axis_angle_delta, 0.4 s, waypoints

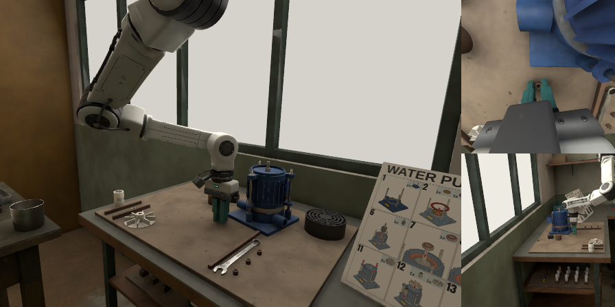R 526 172 28, 0 0 -100, 34 -94 0, 15. Base. Camera 114 -444 378, 57 80 -20, 82 -58 4

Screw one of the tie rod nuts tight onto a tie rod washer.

position: 0.0 0.0 0.5; gripper: 0.0
base: 0.0 0.0 0.0
